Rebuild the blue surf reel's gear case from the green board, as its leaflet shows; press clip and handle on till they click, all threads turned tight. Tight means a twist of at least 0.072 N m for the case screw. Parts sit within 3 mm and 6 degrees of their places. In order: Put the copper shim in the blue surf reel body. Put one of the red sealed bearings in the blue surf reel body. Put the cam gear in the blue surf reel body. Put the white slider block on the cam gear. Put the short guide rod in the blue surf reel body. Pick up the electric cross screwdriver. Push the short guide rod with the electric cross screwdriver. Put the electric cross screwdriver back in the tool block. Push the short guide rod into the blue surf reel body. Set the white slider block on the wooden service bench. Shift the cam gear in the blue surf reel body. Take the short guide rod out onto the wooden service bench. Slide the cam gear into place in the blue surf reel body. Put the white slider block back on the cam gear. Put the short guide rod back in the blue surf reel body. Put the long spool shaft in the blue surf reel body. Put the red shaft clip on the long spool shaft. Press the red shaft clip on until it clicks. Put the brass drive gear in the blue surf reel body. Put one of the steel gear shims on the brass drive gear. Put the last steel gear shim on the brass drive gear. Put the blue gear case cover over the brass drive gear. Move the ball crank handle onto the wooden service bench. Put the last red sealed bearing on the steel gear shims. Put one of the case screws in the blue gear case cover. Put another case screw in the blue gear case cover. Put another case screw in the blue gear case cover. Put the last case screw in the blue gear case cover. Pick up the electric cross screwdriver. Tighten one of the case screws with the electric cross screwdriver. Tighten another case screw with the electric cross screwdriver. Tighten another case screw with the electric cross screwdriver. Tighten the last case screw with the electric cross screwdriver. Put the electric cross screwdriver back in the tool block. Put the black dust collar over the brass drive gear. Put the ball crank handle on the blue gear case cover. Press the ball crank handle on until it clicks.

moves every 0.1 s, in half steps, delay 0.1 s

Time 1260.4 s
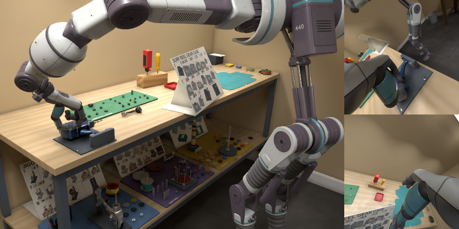C521 R540503693500600500456500590119t521486652i530630654m506630655e645497718 L408630533497599511414503450000t525456633i527431635m509445580e468511489

L500500500t500505500i499493500m500501507
Lt500503500m500501509
Lt500501500m500500508
Lm500500506
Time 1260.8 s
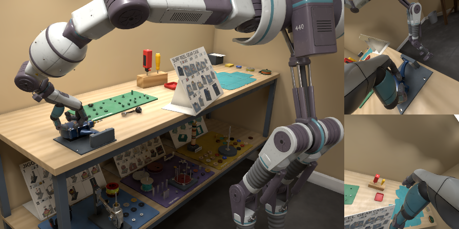C521 R540503693500600500456500590119t521486652i530630654m506630655e645497718 L408630533497599511414503450004t524460633i526424635m509446587e468511489

L500494500m500499504
L500486500
L500476500
L502466500m500500501
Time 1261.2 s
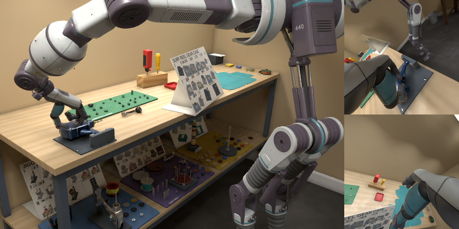C521 R540503693500600500456500590119t521486652i530630654m506630655e645497718 L408628533497599511414502449005t524460633i526424635m509445592e468510489

L500448500
L500438500
L500454500
L500480500
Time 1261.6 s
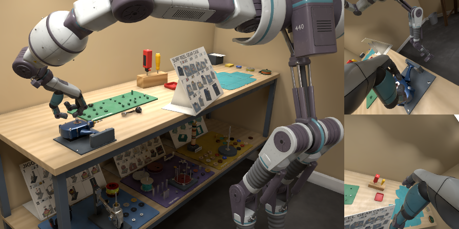C521 R540503693500600500456500590119t521486652i530630654m506630655e645497718 L408617533496599510414502450005t524460633i526424635m509446593e471506485

hold
hold
hold
hold
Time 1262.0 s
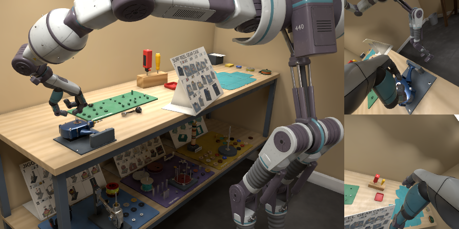C521 R540503693500600500456500590119t521486652i530630654m506630655e645497718 L408616534497599510414502450005t524460633i526424635m509446593e472505484

hold
hold
L503500507498500498500t500501500
L508498519
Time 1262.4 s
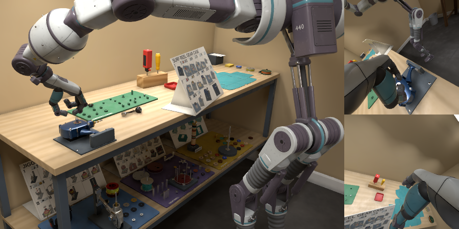C521 R540503693500600500456500590119t521486652i530630654m506630655e645497718 L408616534497599510414502450005t524460633i526424635m509446593e472505484

L514498542498500498500
L523500565495500497500
L533502587495500497500
L535502597495500497500
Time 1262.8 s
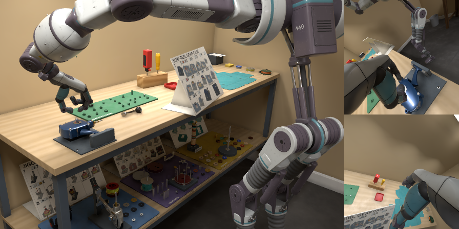C521 R540503693500600500456500590119t521486652i530630654m506630655e645497718 L412616544499600507414503450005t524460633i526424635m509446593e471506486

L530502582
L525502565498500498500
L520502553498498498500
L523502555
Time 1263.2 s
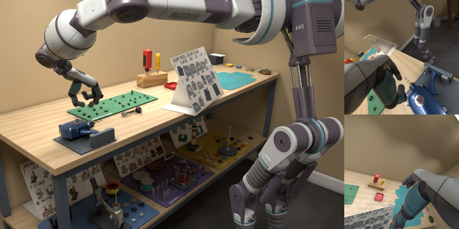C521 R540503693500600500456500590119t521486652i530630654m506630655e645497718 L418616561500600504414502449005t524460633i526424635m509446593e468507489

L526504572500500498500
L534506591497500496500
L538508603
L539506607497500496500
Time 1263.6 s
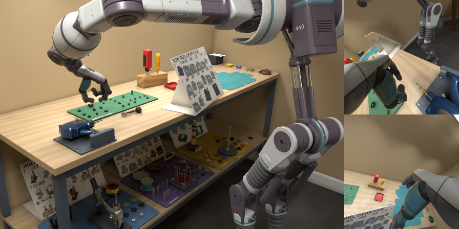C521 R540503693500600500456500590119t521486652i530630654m506630655e645497718 L425617577502600502414502449005t524460633i526424635m509446593e465511494

L538506605497500496500
L540508600497500496500
L540508600498500498500
L540508602498500498500
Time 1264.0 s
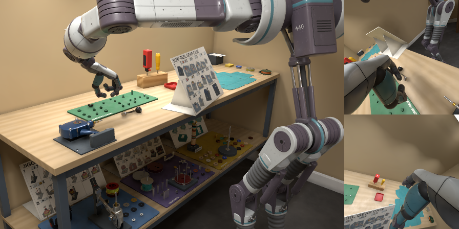C521 R540503693500600500456500590119t521486652i530630654m506630655e645497718 L433619600504600499414503449005t524461633i526424635m509446593e460518504

L538508605498500498500
L538510603497500496500
L538510601497500496500e479534571
L538510601496500499500
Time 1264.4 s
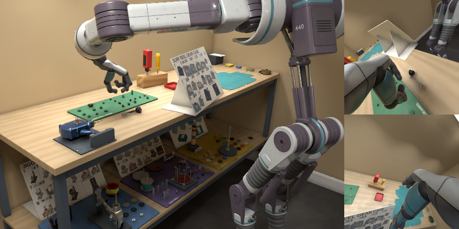C521 R540503693500600500456500590119t521486652i530630654m506630655e645497718 L443621624506600495414503449005t524461633i526424635m509446593e453529521

L538508603498500498500
L540512600498498498500
L538514601498498498500
L540514602498500498500
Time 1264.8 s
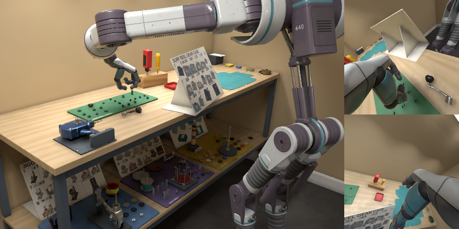C521 R540503693500600500456500590119t521486652i530630654m506630655e644497718 L451623646508599492414503449005t524461633i526424635m509446593e451537539

L540516600496500499500
L538518601496500499500e502528595
L537520599497500496500e506526597
L536522593497500496500e511526591
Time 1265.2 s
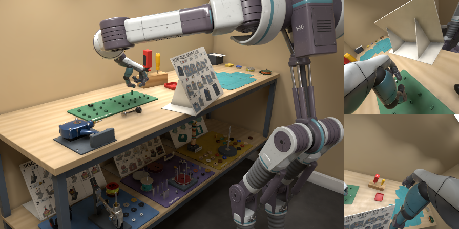C521 R540503693500600500456500590119t521486652i530630654m506630655e645497718 L458627665509599489414502449005t524461633i526424635m509446593e451542554

L531528576496500499500
L522528559498500498500
L512522532
L504512511500500500500
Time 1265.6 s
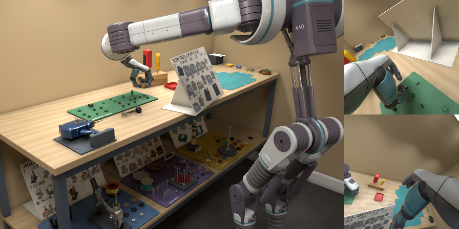C521 R540503693500600500456500590119t521486652i530630654m506630655e645497718 L464632681512598486414503449005t524461633i526424635m509446593e453548573

L500504500
hold
hold
hold
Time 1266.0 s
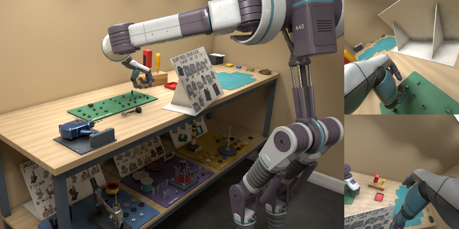C521 R540503692500600500456500590119t521486652i530630654m506630655e645497718 L465633681512598486414503449005t524461633i526424635m509446593e454549574

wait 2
L500500500
hold
L502504500
L503520495
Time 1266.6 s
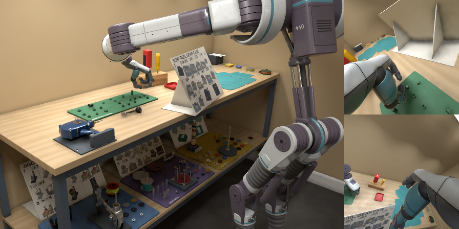C521 R540503693500600500456500590119t521486652i530630654m506630655e645497718 L465633681512598486414503449005t524461633i526424635m509446593e454549574

L506538489500500502500
L504540491
L502528498
L500516500
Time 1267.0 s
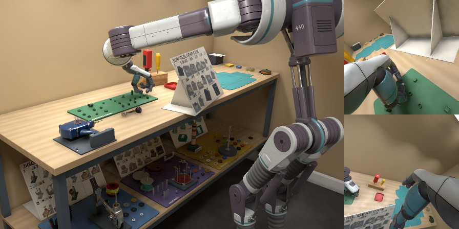C521 R540503693500600500456500590119t521486652i530630654m506630655e645497718 L466640680511598486414502449005t524461633i526424635m509446593e455552574

L500508500
hold
hold
Lt500498500i500502500
Lt500495500i501505500
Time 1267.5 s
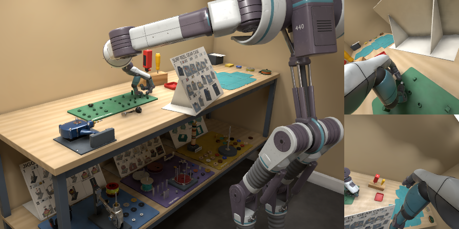C521 R540503693500600500456500590119t521486652i530630654m506630655e645497718 L466642680511599487414502449005t524460633i526424635m509446593e455553574

Lt500495500
Lt500496500i501505500
Lt500497500i500505500
Lt500497500i500505500
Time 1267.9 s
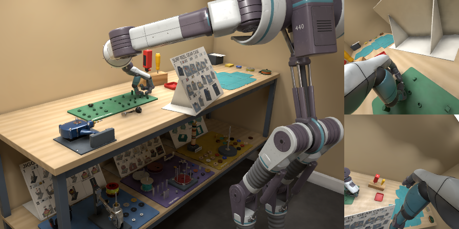C521 R540503693500600500456500590119t521486652i530630654m506630655e645497718 L466642680511599487414502449000t524455633i527429636m509446593e455553574

Lt500497500i500505500
Lt500500499i500501499
Lt501498498i501503497m500500497
Lm500501496
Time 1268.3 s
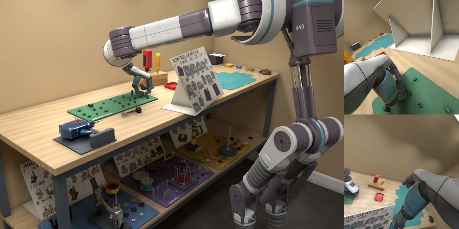C521 R540503693500600500456500590119t521486652i530630654m506630655e645497718 L466641680511599487414502449000t524454633i527432636m509446593e455553574

Lt501497499i501504499
L500494500t500496499m500500496
L500486500m500500496
L500478500i500503498m500500496e493484497
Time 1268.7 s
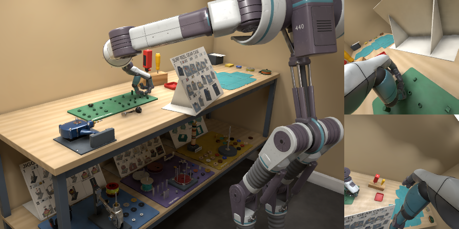C521 R540503693500600500456500590119t521486652i530630654m506630655e645497718 L466641680511598486414502449000t524454633i528433636m509446588e455553574

L500472500m500500496
L500466500t501496498i501504498m500500496
L500464500
L500476500m500499497
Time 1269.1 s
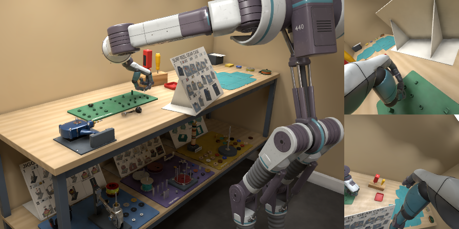C521 R540503693500600500456500590119t521486652i530630654m506630655e645497718 L466634680510599487414502449000t524454633i528433636m509446583e454550573

L500492500
hold
hold
L497492493498498498500
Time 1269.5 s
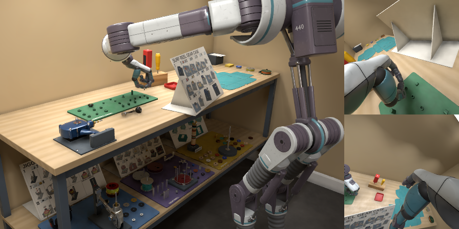C521 R540503693500600500456500590119t521486652i530630654m506630655e645497718 L466632680511599487414502449000t525454633i528433636m509445580e453549572

L491482483498494498500
L479476463500492500500
L471476443500492500500
L459478424500490498500e488470425
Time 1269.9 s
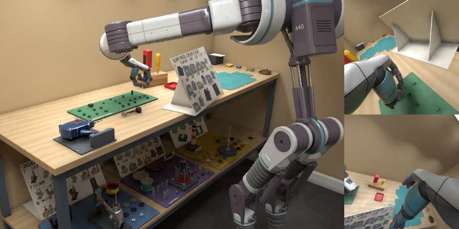C521 R540503693500600500456500590119t521486652i530630654m506630655e645497718 L462629674511598486416502445000t525454633i528433636m509445580e452547567

L453482413500490498500
L450484408498490498500
L452488407498490498500
L450488408498490498500
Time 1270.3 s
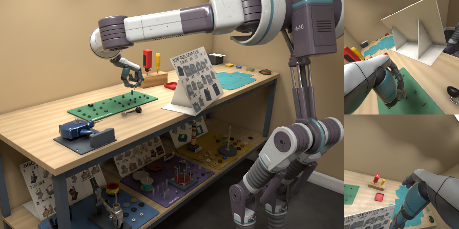C521 R540503693500600500456500590119t521486652i530630654m506630655e645497718 L453625655513598486421502439000t525454633i528433636m509445580e450541550

L449490406498492498500
L449492406498492498500
L449492406498492498500
L449492406498492498500
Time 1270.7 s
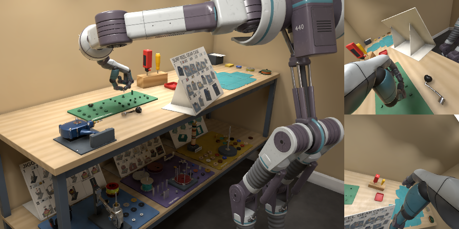C521 R540503693500600500456500590119t521486652i530630654m506630655e645497718 L441622633515598487426502433000t525454633i528433636m509445580e452534529

L449494406498492498500
L450496408498492498500
L450496408500492500500
L449496404500490500500
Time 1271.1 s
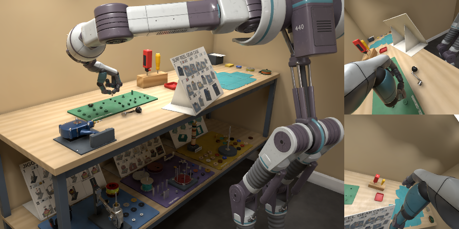C521 R540503693500600500456500590119t521486652i530630654m506630655e645497718 L431621615517598487429502429000t525454633i528433636m509445580e454529520

L448496400498490498500
L449498404498492498500
L450498408498492498500
L450500410498492500500
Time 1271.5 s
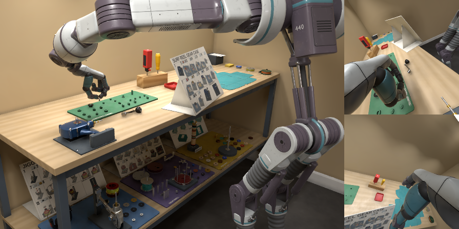C521 R540503693500600500456500590119t521486652i530630654m506630655e645497718 L420621594518598488435503424000t525454633i528433636m509445580e457523510

L452500407498492500500
L449500404498492498500
L449502402498492498500
L449504406498490500500
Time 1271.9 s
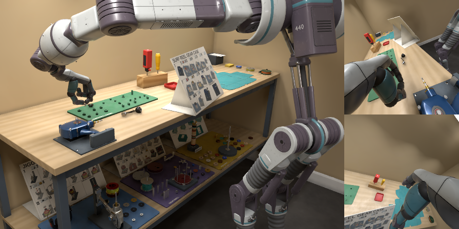C521 R540503693499600500456500590119t521486652i530630654m506630655e645497718 L409620574520597488440503420000t525454633i528433636m509445580e459520505

L452504409498490500500
L452506411498490498500
L455508415498490498500
L462510432498492500500
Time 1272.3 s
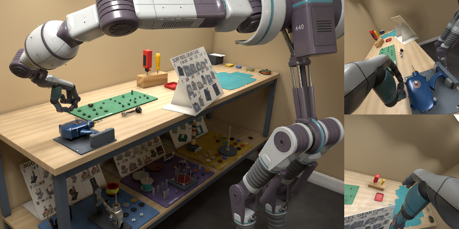C521 R540503693499600500456500590119t521486652i530630654m506630655e645497718 L399621554522597490446503416000t525454633i528433636m509445580e460519504

L474512450496492501500
L486510472
L494504491498498500500
L500502500
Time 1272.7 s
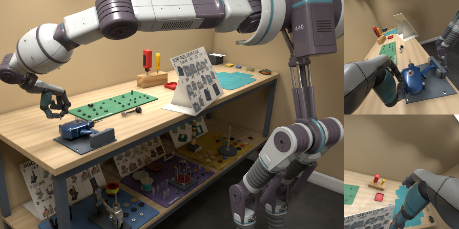C521 R540503693500600500456500590119t521486652i530630654m506630655e645497718 L394623545523597490451502413000t525454633i528433636m509445580e459521505

hold
hold
hold
hold
L496512501502500500500
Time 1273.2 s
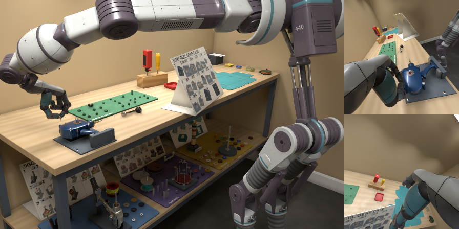C521 R540503693500600500456500590119t521486652i530630654m506630655e645497718 L394624545522597489451502413000t525454633i528433636m509445580e459521505

L494524501
L496526501
L498518498500500502500
L500512500
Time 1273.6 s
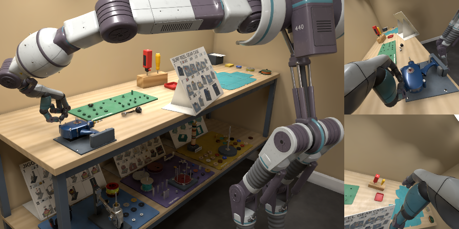C521 R540503693500600500456500590119t521486652i530630654m506630655e645497718 L393628545523597490451503413000t525454633i528433636m509445580e458524508

L500508500
L500506500
hold
hold
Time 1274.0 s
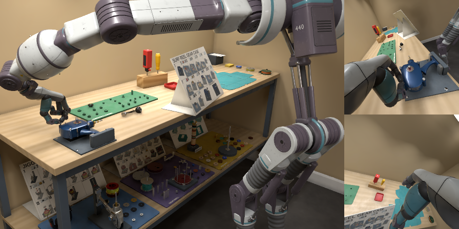C521 R540503693500600500456500590119t521486652i530630654m506630655e645497718 L393630545522597491451503413000t525454633i528433636m509445580e458525508

hold
L500502500
L500506500t501497499i500503498
Lt500499499i500501499
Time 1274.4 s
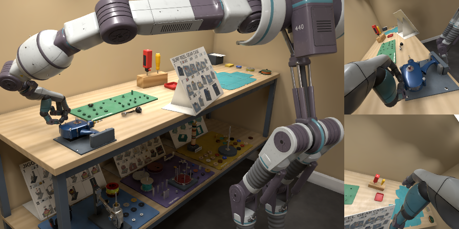C521 R540503693500600500456500590119t521486652i530630654m506630655e644497718 L393630545522597491451503413000t524454633i528433636m509445580e458525508

Lt500500499i500499500
Lt500501500
Li500498500
Lt500502500i500498500
Lt500503500i500496500
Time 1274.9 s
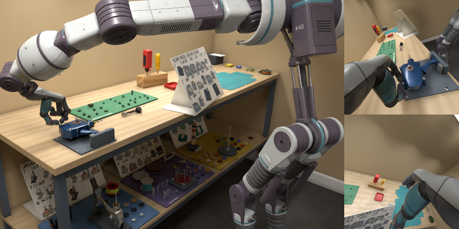C521 R540503693500600500456500590119t521486652i530630654m506630655e645497718 L393630545522597491451503413000t524456633i528431636m509445580e458526509

Lt500506500i499492500m500501504
Lt500504500m500500507
Lt500502500i499496500m500501509
Li499499500m500500507
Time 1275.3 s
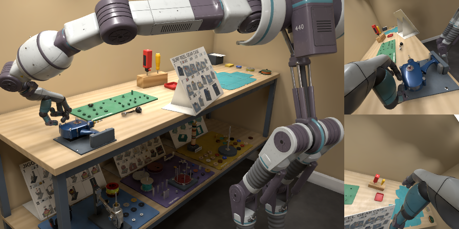C521 R540503693500600500456500590119t521486652i530630654m506630655e645497718 L393630545522597491451503413005t524460633i527424636m509446585e458526509

Lm500500505
Lm500500503
L500494500
L500488500m500500501
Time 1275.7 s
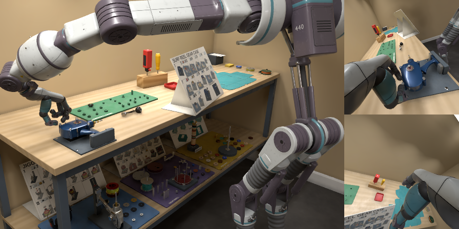C521 R540503693500600500456500590119t521486652i530630654m506630655e645497718 L393630545522597491451503413005t524460633i526424635m509446592e458526509

L500476500
L502464500
L502444500
L500434500
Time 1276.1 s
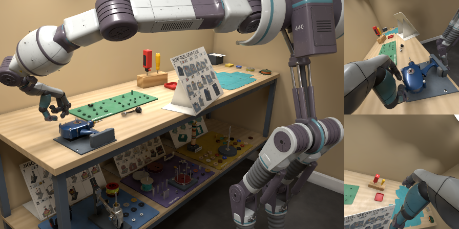C521 R540503693500600500456500590119t521486652i530630654m506630655e644497718 L393624545522597490451502413005t524460633i526424635m509446592e458523506

L500452500
L500480500
hold
hold
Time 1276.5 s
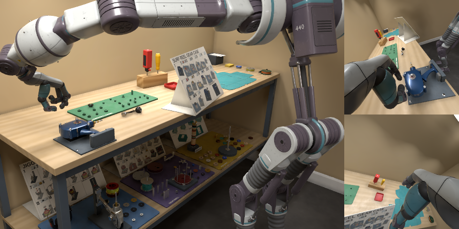C521 R540503693500600500456500590119t521486652i530630654m506630655e645497718 L393616545522597490451502413005t524460633i526424635m509446592e460518503

hold
hold
hold
hold
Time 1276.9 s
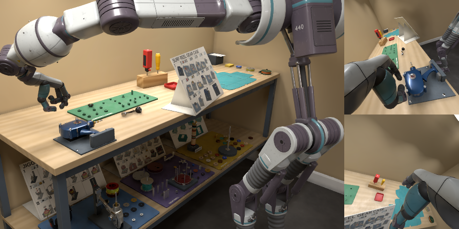C521 R540503693500600500456500590119t521486652i530630654m506630655e644497718 L393616545522597490451503413005t524460633i526424635m509446592e460518503

Lt500501501i500498502m500500501
Lt500509510i499488512m499498514
Lt500528520i500468520m498486539
Lt500540519i501455516m497452557
Lt500540509i504462505m498429546
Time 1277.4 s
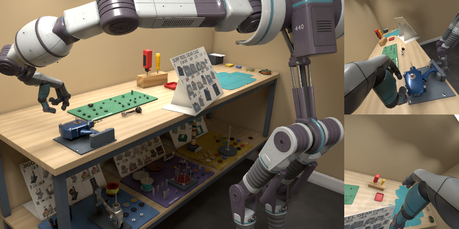C521 R540503693500600500456500590119t521486652i530630654m506630655e644497718 L393616545522597490451503413022t524470644i525410649m508445608e460518503

Lt498528500i504481499m499438523
Lt497515497i503493498m500470503
Lm500488499
hold
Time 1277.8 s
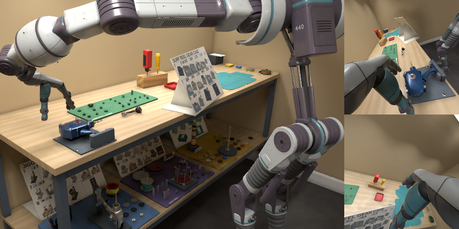C521 R540503693500600500456500590119t521486652i530630654m506630655e645497718 L393616545522597490451503413117t522512653i529374655m506374655e460518503

Lm500496500
hold
hold
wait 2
L492492510500496500500t500492501i500505501m500504500
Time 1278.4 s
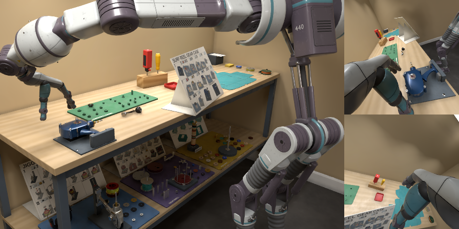C521 R540503693500600500456500590119t521486652i530630654m506630655e645497718 L393616545522597490451503413119t521514652i530371654m506370654e460518503

L486484525500490502500t500489501i500509501m500507500
L489478549502486502500t500487501i500511501m500510500
L496474572503482504500t500489500i500511500m500511500
L505472591501480504500t500489500i500510499m500511500
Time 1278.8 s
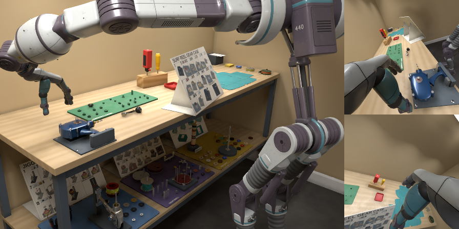C521 R540503693500600500456500590119t521486652i530630654m506630655e644497718 L391612553522597493458503409101t522502653i530381655m506378654e460518503

L513470599501480504500t500489500i500510499m500511500
L518472603503480506500t500493500i500510500m500511500
L522474604503480506500t500494500i500505500m500505500
L526478603503482504500i500504500m500505500
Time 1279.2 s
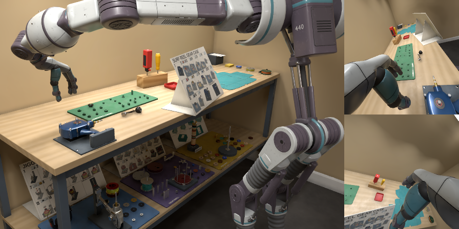C521 R540503693500600500456500590119t521486652i530630654m506630655e644497718 L394606574519598496472501404077t522490653i530394654m506392654e461514501

L527480601503484504500t500499500i500501500m500501500
L528480603503482504500t500496500i500504500m500502500
L530478604503482504500t500499500i500501500m500502500
L532478604503484504500t500498500i500502500m500501500
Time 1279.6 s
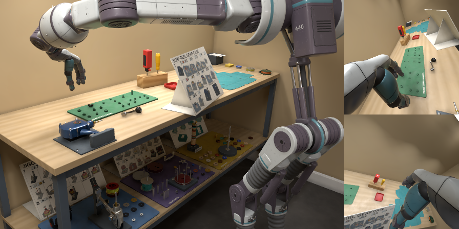C521 R540503693500600500456500590119t521486652i530630654m506630655e644497718 L400602596518598498485501401071t522487653i530398654m506394654e461514501

L534480603503484504500t500501500i500499500m500502500
L534482601503484504500m500502500
L533482598503484504500
L533482599503484504500
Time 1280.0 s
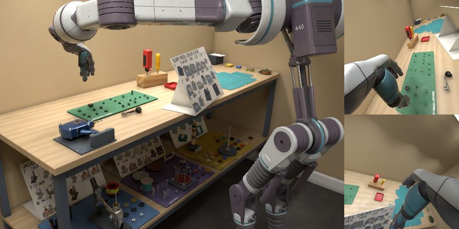C521 R540503693500600500456500590119t521486652i530630654m506630655e644497718 L407597621515599500498501400070t522487653i530397654m506397654e459517506

L536480603501484504500
L538482605501484504500
L538484601501484504500
L537484597501486504500
